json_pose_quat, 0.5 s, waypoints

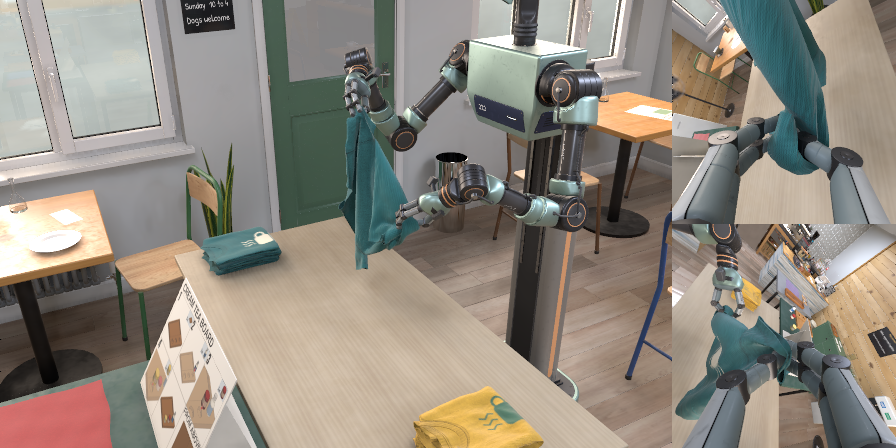R 540 -100 559, 42 81 -41, 68 1 73, 0, tips 0 -5 147, 12 4 147, -12 6 149. L 526 138 305, 45 -63 -63, -82 -1 -57, 2, tips 0 8 143, 12 -9 145, -12 -11 146. Base. Camera 1297 1444 1035, -36 -83 -43, -91 42 -4
{"right": {"position": [0.540, -0.100, 0.559], "rotation": [0.043, -0.449, -0.710, -0.541], "gripper": 0.000, "thumb": [0.000, -0.005, 0.147], "index": [0.012, 0.004, 0.147], "middle": [-0.012, 0.006, 0.149]}, "left": {"position": [0.526, 0.138, 0.305], "rotation": [0.026, 0.569, -0.702, 0.428], "gripper": 0.002, "thumb": [0.000, 0.008, 0.143], "index": [0.012, -0.009, 0.145], "middle": [-0.012, -0.011, 0.146]}, "base": [0.000, 0.000, 0.000]}

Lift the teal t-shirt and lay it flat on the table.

{"right": {"position": [0.540, -0.098, 0.614], "rotation": [0.007, -0.455, -0.706, -0.543], "thumb": [0.000, 0.022, 0.130], "index": [0.012, -0.014, 0.137], "middle": [-0.012, -0.018, 0.136]}, "left": {"position": [0.530, 0.106, 0.290], "rotation": [0.041, 0.555, -0.707, 0.438], "gripper": 0.000, "thumb": [0.000, -0.009, 0.133], "index": [0.012, 0.005, 0.138], "middle": [-0.012, 0.005, 0.138]}}
